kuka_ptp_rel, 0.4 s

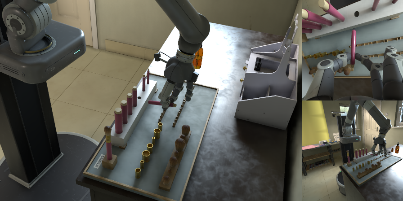R joints -11 36 13 106 -36 62 -65, 517 140 97, -14 -21 -97, 9 97 -22, 7, tips 0 -16 175, 30 103 173, 0 15 178, -30 100 174. Torso joints 719. Base. Camera 893 -698 865, -36 68 -64, 87 49 3

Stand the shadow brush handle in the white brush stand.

PTP_REL {A1 -18.51, A2 -8.49, A3 -9.75, A4 11.01, A5 -12.41, A6 -5.25, A7 40.53}
GRIP(0.0)
SET_thumb({thumb_x 0.0, thumb_y 1.0, thumb_z -0.5})
SET_middle({middle_x 0.0, middle_y -1.5, middle_z -1.5})
SET_ring({ring_x 0.0, ring_y -1.4, ring_z 0.9})
